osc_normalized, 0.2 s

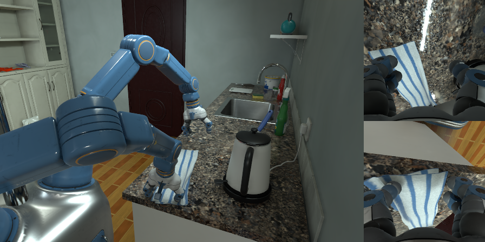R 279 284 30, -17 23 -96, -98 -14 14, 70, tips 0 -49 116, 15 45 118, -15 44 118. L 280 648 124, 24 0 -97, 97 0 24, 80, tips 0 52 116, 15 -51 117, -15 -51 118. Camera 571 -297 551, -34 87 -36, 93 37 2

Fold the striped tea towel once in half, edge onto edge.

[-0.009, 0.019, 0.007, -0.005, 0.042, 0.001, -0.19, 0.000, 0.011, 0.000, 0.000, 0.000, 0.000, 0.000, 0.000, 0.000, 0.000, 0.000, 0.000, 0.000, 0.000, 0.000, -0.39, 0.000, 0.000, 0.000, 0.000, 0.000, 0.000, 0.000, 0.000, 0.000]
